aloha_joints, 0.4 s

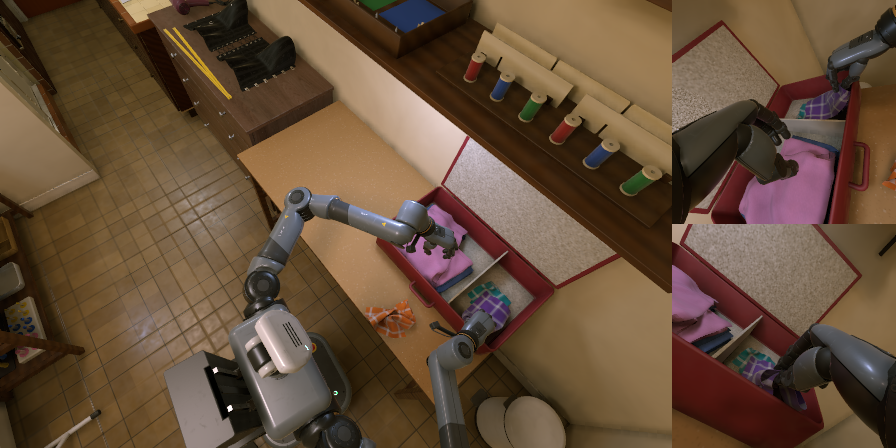R joints 60 78 -70 122 20 -50 82, 643 -174 137, 42 4 -91, 90 10 42, 0, tips 16 40 125, 24 52 125, 6 50 125, -14 44 56. L joints 78 60 -55 105 81 -64 26, 632 56 238, 6 -8 -100, -78 62 -10, 34, tips 17 -21 123, 26 -72 125, 6 -72 125, -13 -40 66. Torso joints 518. Base. Camera 132 -132 1218, 24 40 -88, 86 -51 0
[1.365, 1.040, -0.954, 1.824, 1.406, -1.119, 0.453, 0.36, 0.017, -0.021, 0.123, 0.026, -0.072, 0.125, 0.006, -0.072, 0.125, -0.013, -0.040, 0.066, 1.047, 1.357, -1.214, 2.127, 0.349, -0.879, 1.436, 0.00, 0.016, 0.040, 0.125, 0.024, 0.052, 0.125, 0.006, 0.050, 0.125, -0.014, 0.044, 0.056, 0.518, 0.000, 0.000, 0.000]

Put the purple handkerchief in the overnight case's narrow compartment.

[1.365, 1.041, -0.954, 1.825, 1.406, -1.119, 0.454, 0.36, 0.017, -0.021, 0.123, 0.025, -0.072, 0.125, 0.006, -0.072, 0.125, -0.013, -0.040, 0.067, 1.125, 1.312, -1.245, 2.037, 0.583, -0.868, 1.280, 0.00, 0.019, 0.061, 0.117, 0.023, 0.039, 0.120, 0.006, 0.041, 0.121, -0.014, 0.043, 0.057, 0.518, 0.000, 0.000, 0.000]
